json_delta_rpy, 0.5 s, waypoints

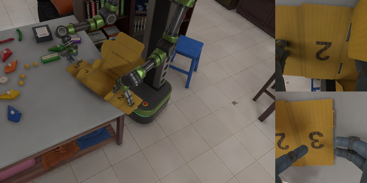R 541 -271 772, 0 11 -99, 1 -99 -11, 46, tips 0 -32 130, 12 31 131, -12 31 131. L 539 161 765, 0 1 -100, -1 -100 -1, 126, tips 0 77 145, 12 -75 146, -12 -75 146. Base. Camera 1216 701 1886, -54 -34 -77, -62 78 9

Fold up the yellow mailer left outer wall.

{"right": {"position": {"x": 1.3, "y": 10.0, "z": -20.2}, "rotation": {"roll": 0.1, "pitch": 0.0, "yaw": 0.0}, "grip": 0.37, "thumb": {"thumb_x": 0.0, "thumb_y": -0.1, "thumb_z": -0.1}, "index": {"index_x": 0.0, "index_y": 0.1, "index_z": 0.4}, "middle": {"middle_x": 0.0, "middle_y": 0.5, "middle_z": 0.3}}, "left": {"position": {"x": -1.8, "y": 1.6, "z": -15.5}, "rotation": {"roll": 0.5, "pitch": 0.4, "yaw": 0.6}, "grip": 0.95, "thumb": {"thumb_x": 0.0, "thumb_y": -5.4, "thumb_z": 2.4}, "index": {"index_x": 0.0, "index_y": 1.8, "index_z": -0.1}, "middle": {"middle_x": 0.0, "middle_y": 1.3, "middle_z": 0.8}}, "base": {"forward": 0.0, "left": -0.1, "turn_left": 0.0}}
